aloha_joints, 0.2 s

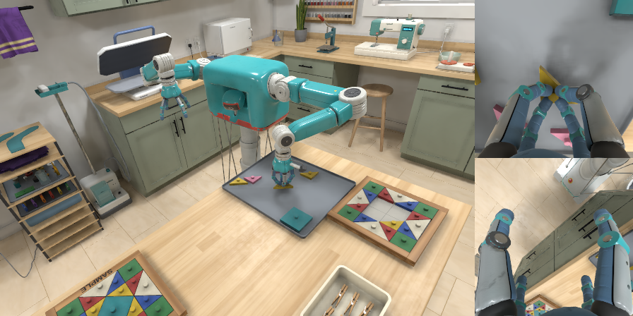R joints 95 28 -52 88 97 -112 -8, 418 -39 276, 0 0 -100, 0 100 0, 126, tips 0 -73 123, 72 0 123, 0 72 123, -72 0 123. L joints 2 94 -14 123 -94 77 80, 305 460 43, 0 -1 -100, 70 72 0, 10, tips 0 11 122, 12 0 123, 0 -12 122, -11 0 122. Torso joints 491. Base. Camera 1013 979 766, -56 -61 -56, -69 72 -10
[0.038, 1.635, -0.251, 2.154, -1.640, 1.339, 1.391, 0.08, 0.000, 0.011, 0.122, 0.012, 0.000, 0.123, 0.000, -0.012, 0.122, -0.011, 0.000, 0.122, 1.658, 0.495, -0.909, 1.544, 1.698, -1.950, -0.138, 1.00, 0.000, -0.073, 0.123, 0.072, 0.000, 0.123, 0.000, 0.072, 0.123, -0.072, 0.000, 0.123, 0.491, 0.000, 0.000, 0.000]

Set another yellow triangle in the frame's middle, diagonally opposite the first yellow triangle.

[-0.010, 1.714, -0.183, 2.154, -1.560, 1.315, 1.366, 0.00, 0.000, 0.005, 0.118, 0.000, 0.000, 0.116, 0.000, -0.002, 0.117, 0.000, 0.000, 0.116, 1.658, 0.494, -0.909, 1.544, 1.698, -1.950, -0.137, 1.00, 0.000, -0.073, 0.123, 0.072, 0.000, 0.123, 0.000, 0.072, 0.123, -0.072, 0.000, 0.123, 0.491, 0.000, 0.000, 0.000]
